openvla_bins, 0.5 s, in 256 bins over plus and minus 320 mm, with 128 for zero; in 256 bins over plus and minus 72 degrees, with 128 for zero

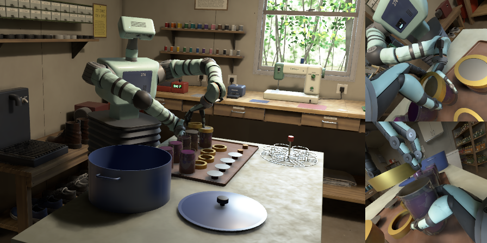R 49 109 1879, 75 49 -45, -58 16 -80, 58, tips 13 2 105, 20 71 105, 5 73 105. L 62 13 1866, -5 97 23, 91 14 -39, 67, tips 12 1 105, 20 -81 107, 5 -78 105. Base. Camera 571, 5 -97 -23

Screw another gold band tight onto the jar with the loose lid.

128 128 128 128 128 128 134 128 128 128 128 128 128 128 128 128 124 130 128 128 129 128 164 128 128 128 128 128 128 128 128 128 128 128 128
